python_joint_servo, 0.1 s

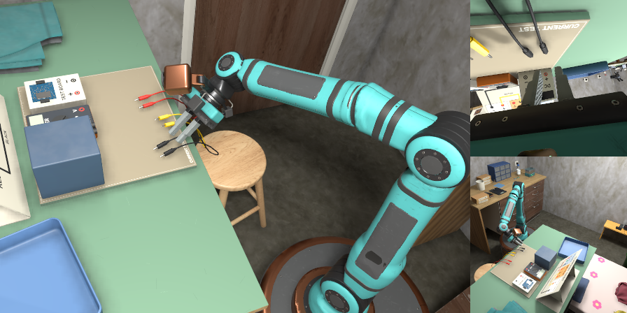R joints 34 -3 115 56 71 -105, 628 -166 77, 51 61 -61, -77 64 0, 22. Camera 464 618 986, 0 -64 -77, -98 -17 14
arm.servo_j([0.585, -0.045, 2.011, 0.975, 1.247, -1.829])
arm.gripper.move(0.022)

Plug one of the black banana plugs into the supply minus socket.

arm.servo_j([0.587, -0.040, 2.014, 0.976, 1.243, -1.835])
